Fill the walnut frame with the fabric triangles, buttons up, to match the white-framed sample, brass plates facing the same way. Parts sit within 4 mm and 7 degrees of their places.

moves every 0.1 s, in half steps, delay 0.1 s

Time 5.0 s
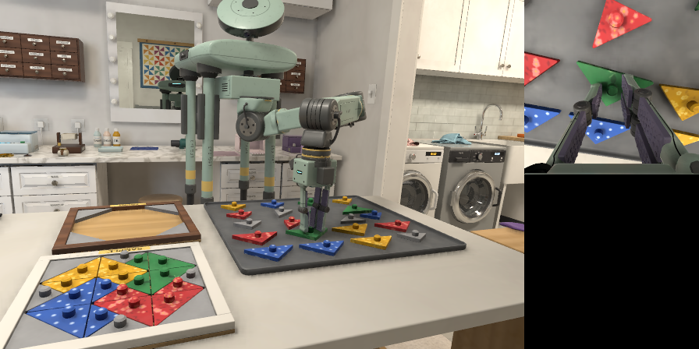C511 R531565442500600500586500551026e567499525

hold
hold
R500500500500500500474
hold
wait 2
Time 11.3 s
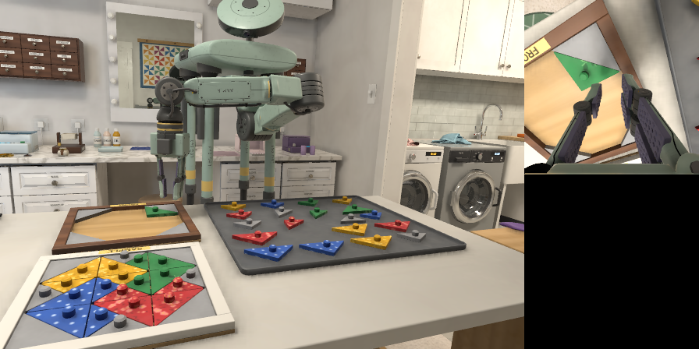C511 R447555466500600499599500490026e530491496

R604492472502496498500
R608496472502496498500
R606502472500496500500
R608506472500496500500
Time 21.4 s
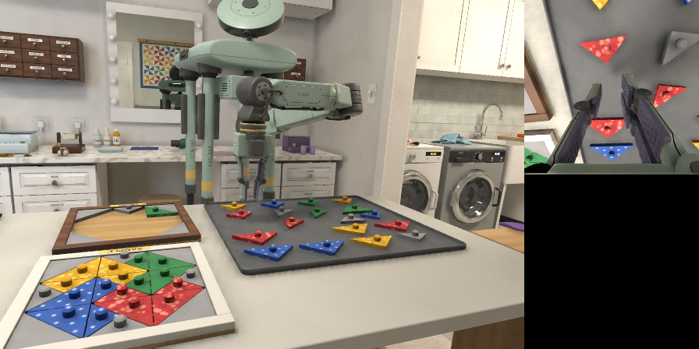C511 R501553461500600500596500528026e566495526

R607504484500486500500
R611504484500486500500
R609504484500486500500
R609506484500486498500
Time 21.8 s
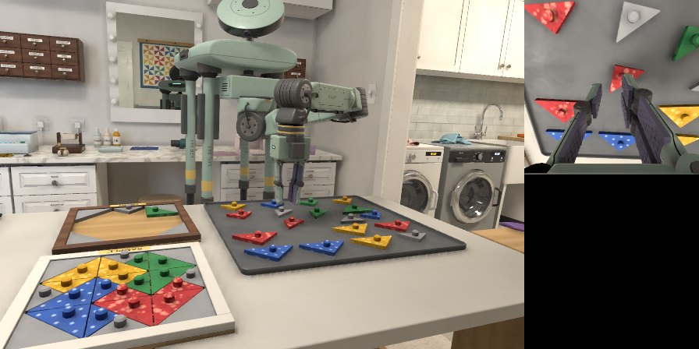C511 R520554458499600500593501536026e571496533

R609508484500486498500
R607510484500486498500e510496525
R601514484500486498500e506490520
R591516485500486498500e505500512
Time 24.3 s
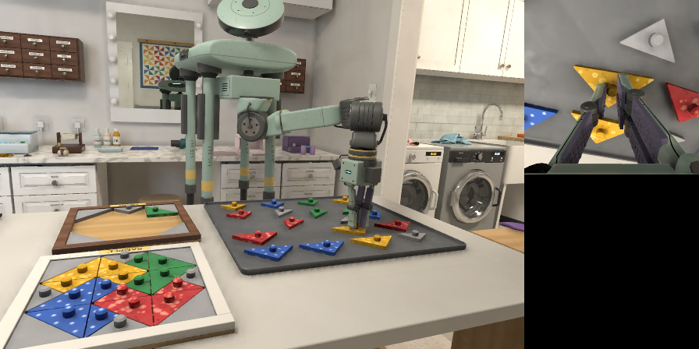C511 R559565452500600500584500554013e576502541

hold
hold
R500490500
R500474500
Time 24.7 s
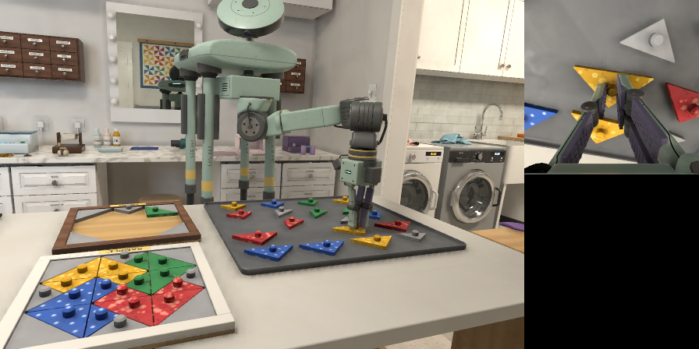C511 R559565452500600500584500554013e576502541

R484462501500496500500
R458460502500490500500
R426464501500486500500
R402474503500484500500
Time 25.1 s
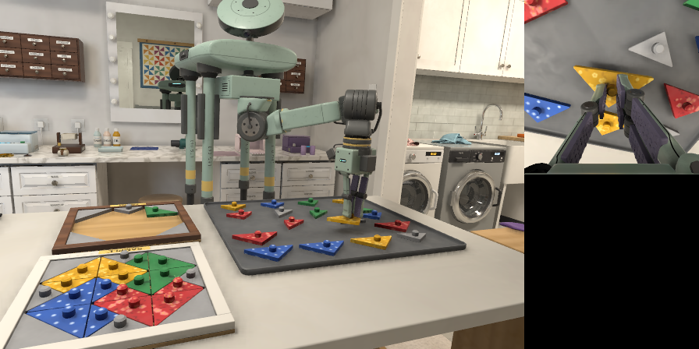C511 R554558452500600500581500558013e576498540

R388480504500484502500
R382486505500484502500
R384488503500486502500
R386492505500486500500
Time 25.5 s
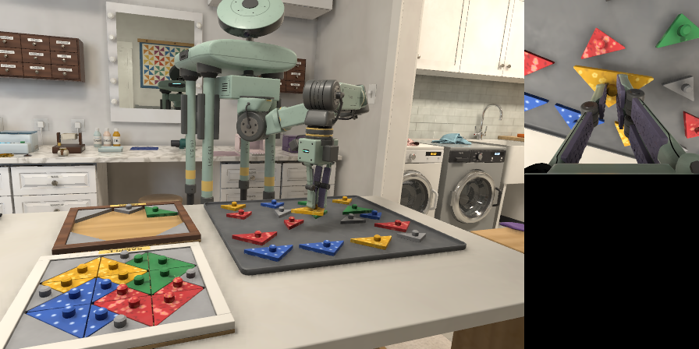C511 R531554453500600500574500567013e572494535

R386492505500484500500
R382494505500484502500
R382494505500484502500
R384496505500484502500
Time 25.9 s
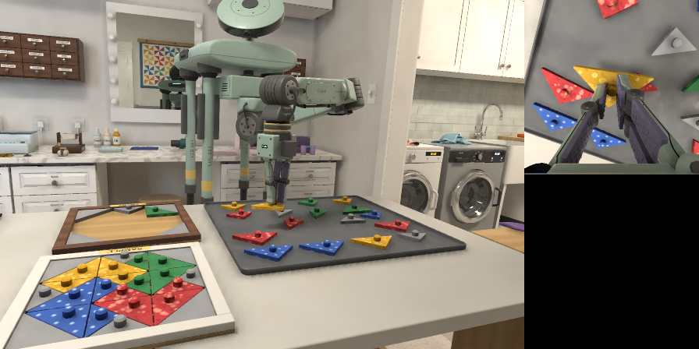C511 R506553454500600500566500575013e565490525

R384496503500484500500e448498443
R382498503500484500500e446514437
R384500505500484500500
R386500505500486502500
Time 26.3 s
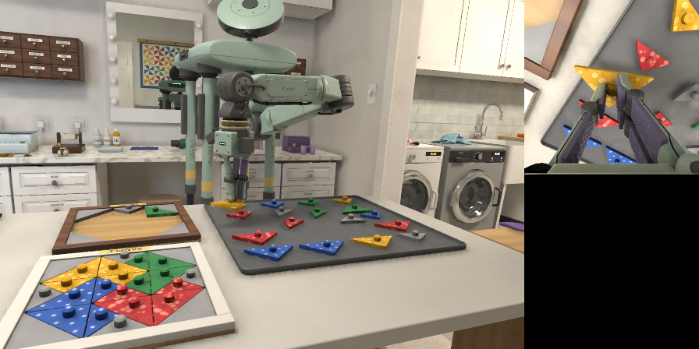C511 R482552455501600500557499582013e554490513

R384500505500486502500
R382500505498484502500
R382502505498484500500
R386502503500484500500
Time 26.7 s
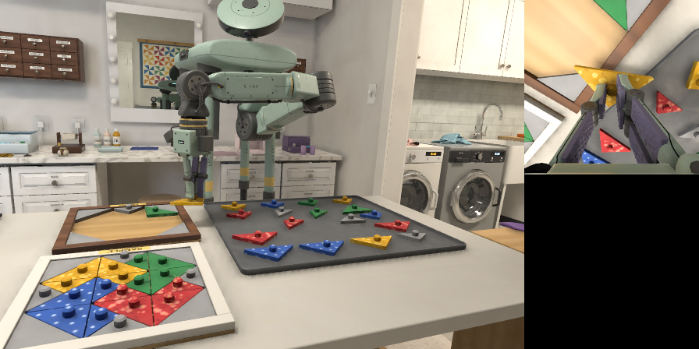C511 R458552456500600500548500588013e538489502

R386504505500484502500
R386506505498484502500
R384506505498486500500
R382508505500486500500
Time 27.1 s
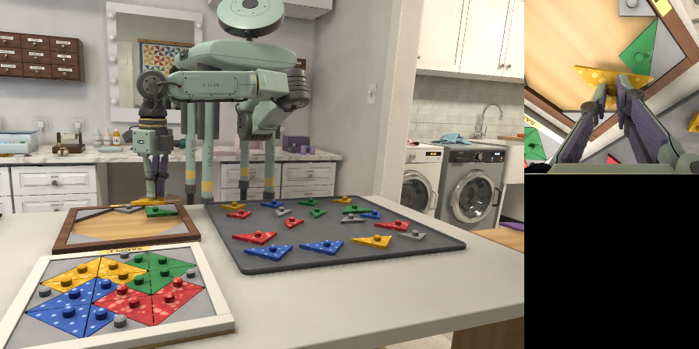C511 R434553456500600500537500593013e519489493

R386512505500484500500
R396514504498484502500
R412518502498484502500
R436522502498486502500
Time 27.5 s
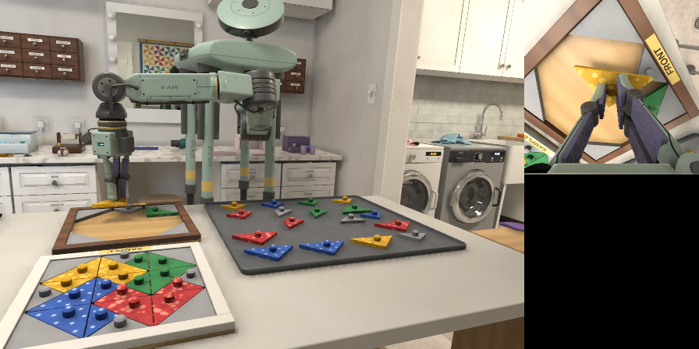C511 R411556457501600500527499596013e497491489

R464518501
R484508500498496500500
R498502498500498500500
hold
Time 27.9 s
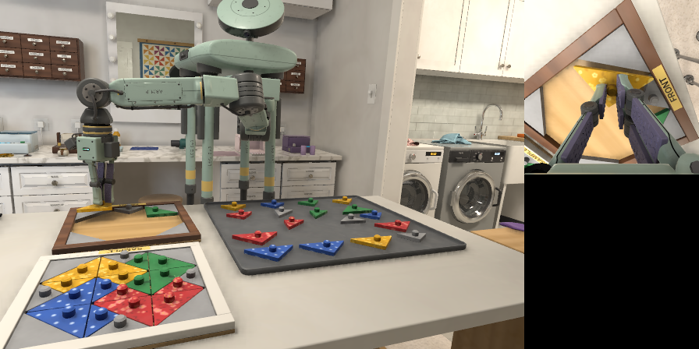C511 R404559457500600500521500598013e489493488

hold
R500512500500504500500
R500524500500508500500
R500528500
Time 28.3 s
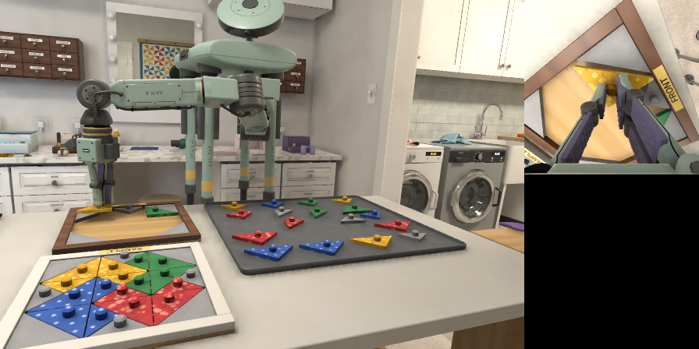C511 R404560457500600500523500597013e489494488

R500522500
R498514500
R498510500
R498506500
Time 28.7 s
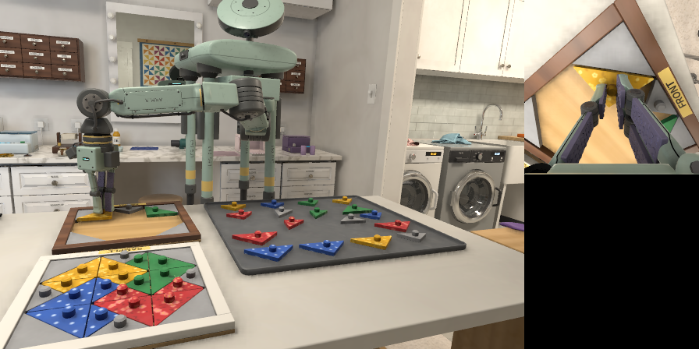C511 R404564457500600500525500597013e489496487

R500504500
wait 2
R500500500
hold
R500500500500500500513
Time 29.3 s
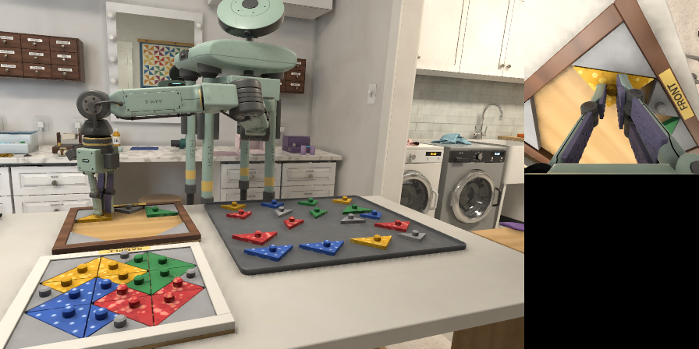C511 R404565458500600500524500597013e489497487

hold
hold
hold
hold
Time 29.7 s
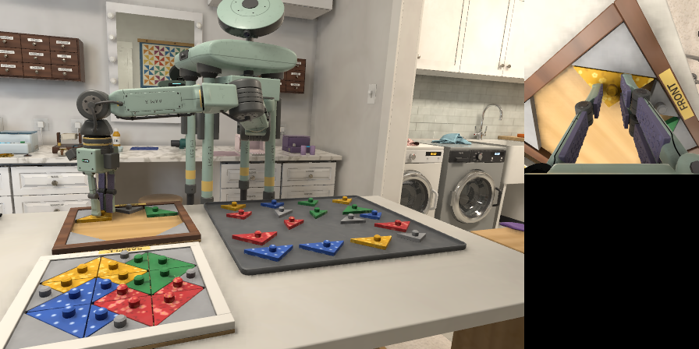C511 R404565458500600500524500597026e489497487

hold
R500498500
R500488500
R504476500
R528468499500502500500
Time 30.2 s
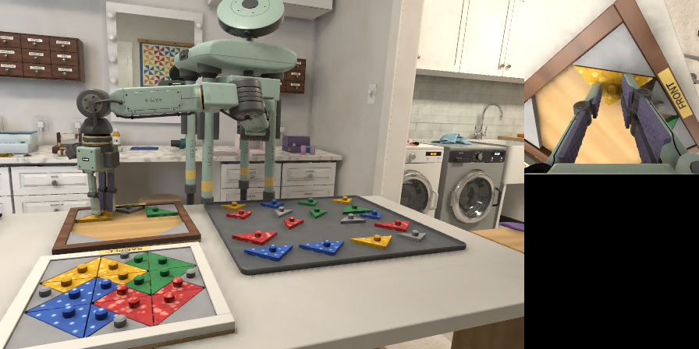C511 R404564458500600500524500597026e489496487

R556468497
R588474492500504500500
R606480490500504500500
R614484491500504500500
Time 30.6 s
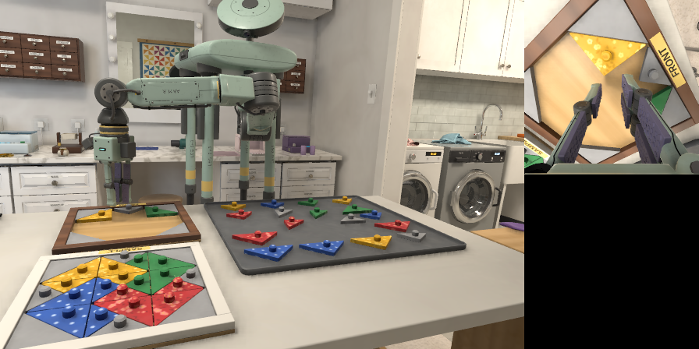C511 R417558457500600500527500596026e499492488

R616488491
R614492491502504500500
R618494491502504498500
R614494491500504498500
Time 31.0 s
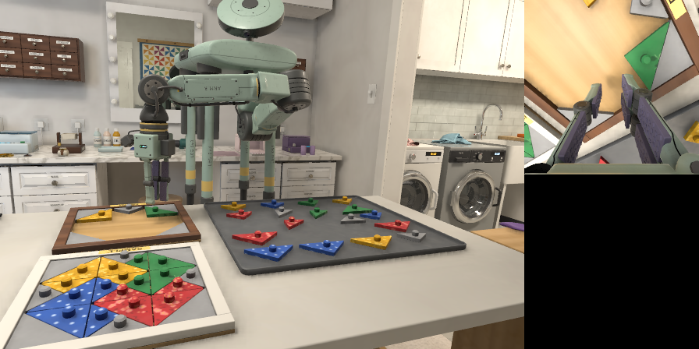C511 R441555455499600500529500596026e520490493

R612494492500504500500
R614494491502504500500
R618496491502504500500
R616498491
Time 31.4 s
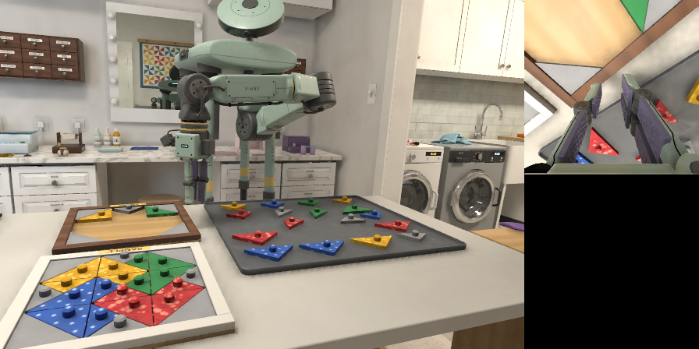C511 R464554453499600500532500595026e538489501

R614498491500504498500e565496552
R616498491500504498500
R616498491500504498500
R614498491
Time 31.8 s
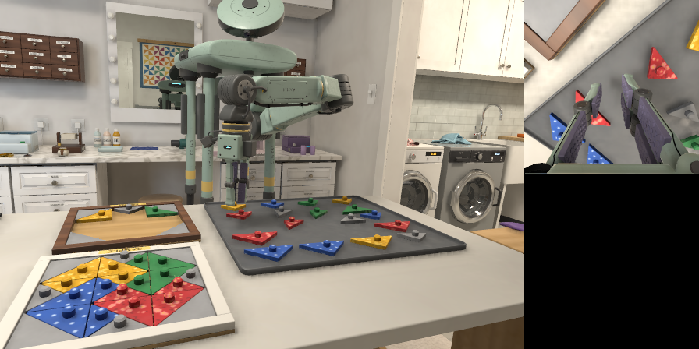C511 R488554452500600500534501594026e553489512

R616500491502504500500
R616500491502504500500
R614502491500504498500
R612502492500504498500
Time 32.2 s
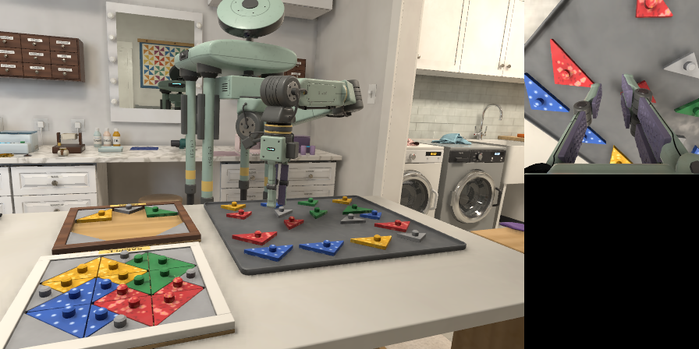C511 R512553450499600500537500593026e563492523

R614502491
R616502491500502500500
R614502491500504500500
R616504491500504498500
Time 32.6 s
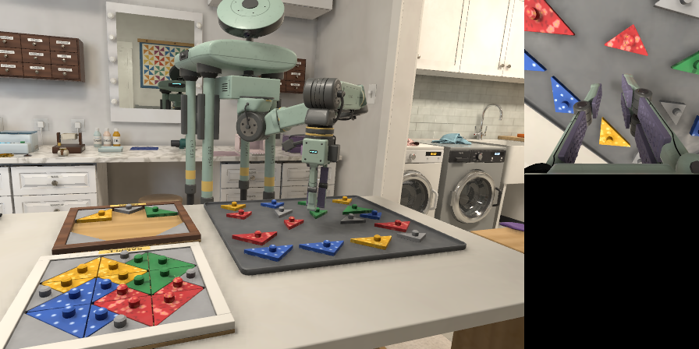C511 R536554448499600500539500592026e570494531

R612504492500504498500
R616506491500504498500
R614506489
R614508491500504498500
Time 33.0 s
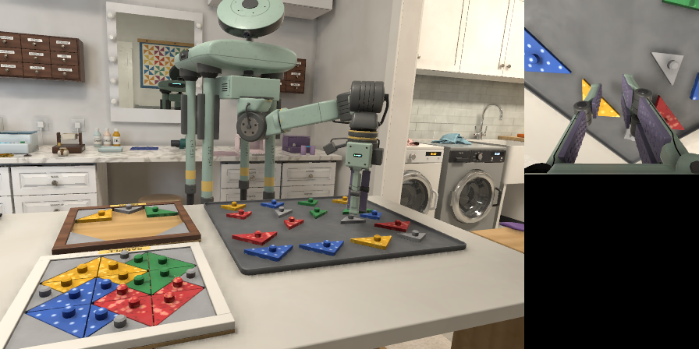C511 R563555446500600500542500591026e573498536

R610510492
R606512492498504500500
R598514491498504500500
R574518493
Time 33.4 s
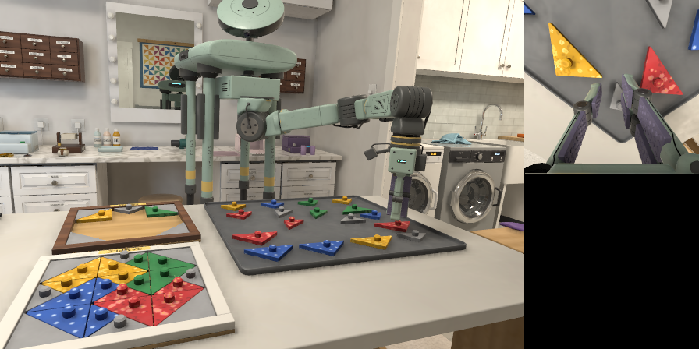C511 R583557445499600500544500590026e573501535

R550520493500502498500
R526514496
R508504497
hold
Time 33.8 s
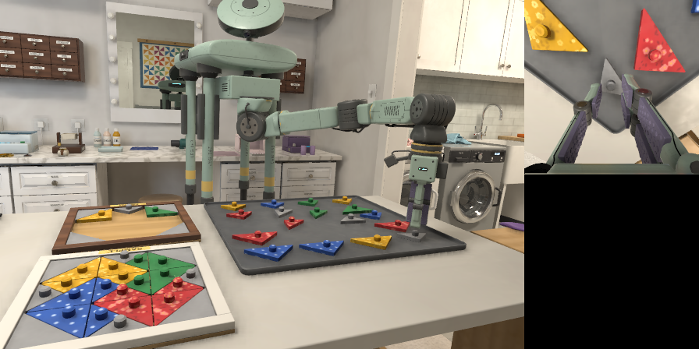C511 R592560444499600500545500589026e573504532

hold
R500500500
R500502500
R500516498
R500528496
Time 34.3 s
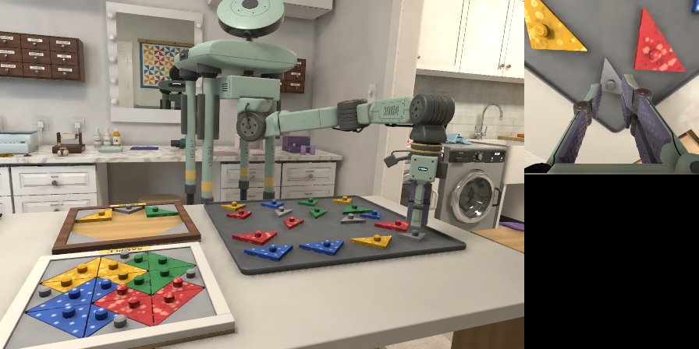C511 R592560444500600500545500589026e573504532

R500528498
R500518500
R500508500
hold
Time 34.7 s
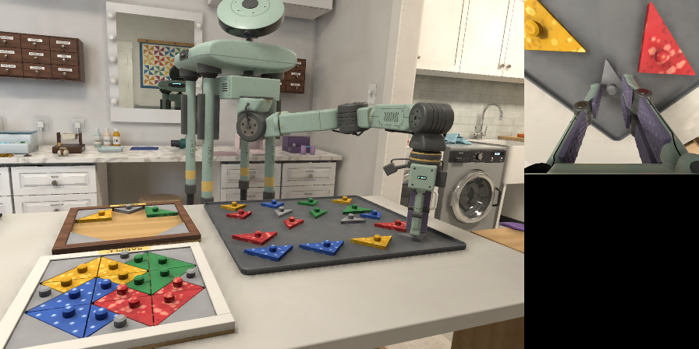C511 R592565444500600500545500589026e573506532

hold
hold
R500500500500500500474
hold
hold
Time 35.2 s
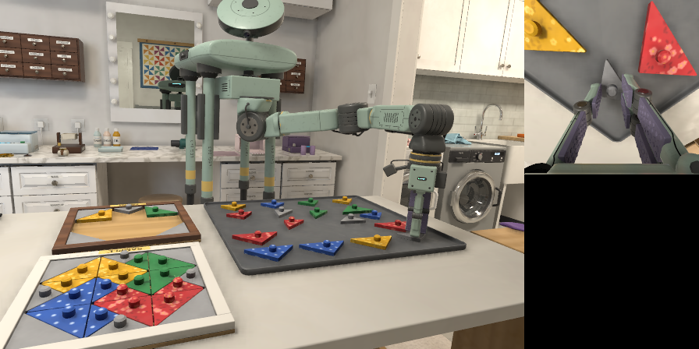C511 R592565443500600500545500589025e573506532

hold
hold
hold
hold
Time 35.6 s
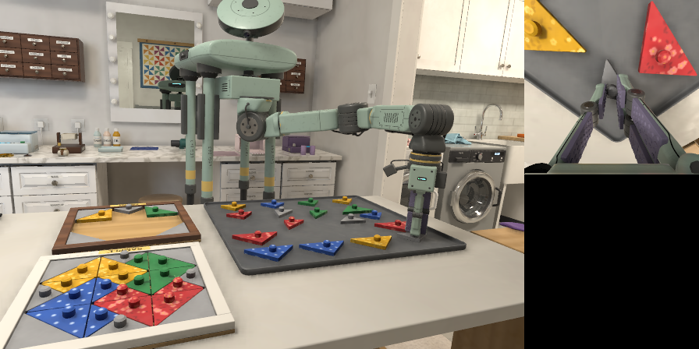C511 R592565443500600500545500589013e573506532

hold
R500490500
R500474500
R484462500500494500500
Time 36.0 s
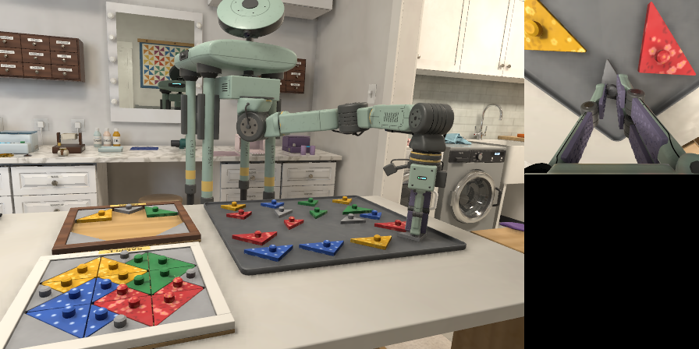C511 R592564443500600500545500589013e573506532

R456462500500482500500
R426468499500474500500
R403474499500470500500
R389482498500468500500
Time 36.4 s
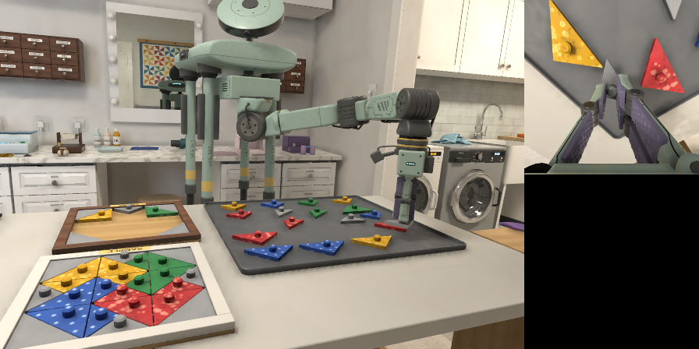C511 R579556443500600499531500595013e573500534

R383486497500468502500
R381490497500470502500
R385492497502470502500
R383492497502470502500
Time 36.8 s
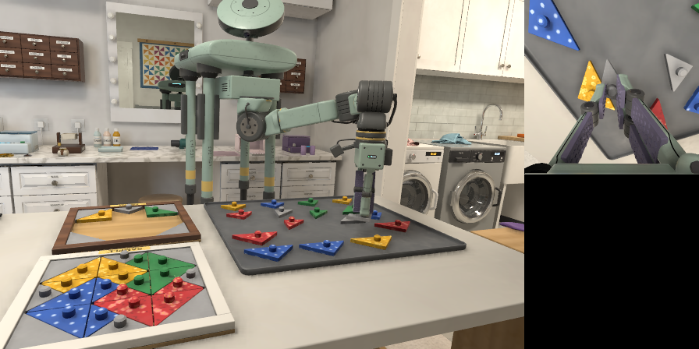C511 R557554443501600499512500599013e572497533

R381494497500468502500
R383494497500468500500
R383494499500468500500
R383496499500470502500
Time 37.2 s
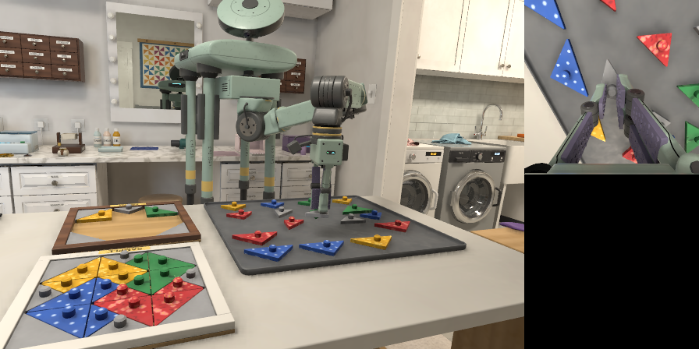C511 R533553442501600500489500599013e567493527

R383498497500470502500e462478461
R383498497500468502500
R385496497500468500500
R385498499500470500500
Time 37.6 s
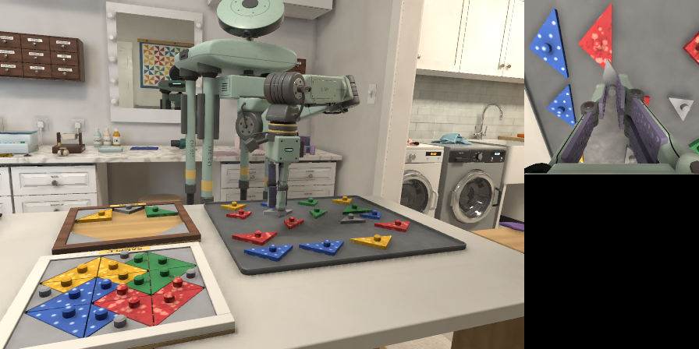C511 R506552442500600500465500594013e557488516

R381498497498470500500e451514448
R385500497498470500500e451522448
R385500497500470502500
R383500497500468502500
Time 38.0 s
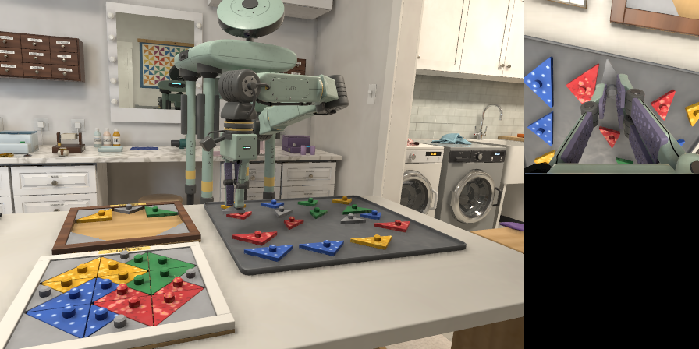C511 R485552441500600500448500585013e548490508

R383502499500468500500
R381502499500468500500
R385502499498470500500
R385502497498470500500
